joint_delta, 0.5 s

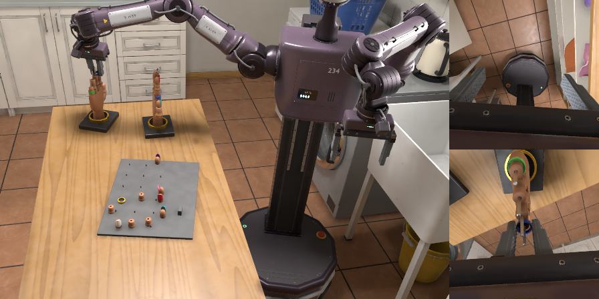R joints -2 127 -74 54 -64 63 44, 35 -792 1083, -24 2 -97, -8 -100 0, 22. L joints 143 0 -134 68 -77 64 144, 538 61 1184, 0 0 -100, 0 -100 0, 110. Torso joints 706. Base. Camera 1448 -215 1829, -81 -5 -59, -11 99 6

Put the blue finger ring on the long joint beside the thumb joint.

R504497503503500492504478 B500500500
